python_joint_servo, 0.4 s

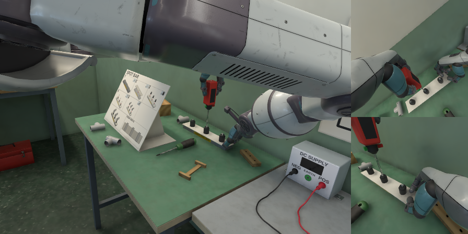R joints 90 53 -107 87 55 -15 75, 782 -244 20, 3 50 -87, 100 -8 -1, 5, tips 24 40 133, 26 76 135, 9 54 93. L joints 89 16 -74 79 52 -66 31, 832 -126 228, 1 1 -100, -86 52 0, 36, tips 22 -29 153, 30 -85 154, 6 -85 154. Torso joints 523. Base. Camera -121 -499 496, 81 46 -37, 51 -86 4
right.servo_j([1.566, 0.917, -1.866, 1.512, 0.962, -0.267, 1.306])
right.gripper.move(0.005)
right.move_thumb(0.024, 0.040, 0.133)
right.move_index(0.026, 0.076, 0.135)
right.move_middle(0.009, 0.054, 0.093)
left.servo_j([1.557, 0.277, -1.285, 1.378, 0.911, -1.143, 0.539])
left.gripper.move(0.036)
left.move_thumb(0.022, -0.029, 0.153)
left.move_index(0.030, -0.085, 0.154)
left.move_middle(0.006, -0.085, 0.154)
torso.move(0.523)
base.move(0.000, 0.000, 0.000)

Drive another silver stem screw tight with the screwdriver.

right.servo_j([1.562, 0.915, -1.864, 1.507, 0.957, -0.263, 1.306])
right.gripper.move(0.007)
right.move_thumb(0.022, 0.038, 0.134)
right.move_middle(0.009, 0.055, 0.092)
left.servo_j([1.555, 0.276, -1.288, 1.373, 0.909, -1.140, 0.536])
left.gripper.move(0.022)
left.move_thumb(0.023, -0.049, 0.148)
left.move_index(0.030, -0.072, 0.151)
left.move_middle(0.006, -0.078, 0.152)
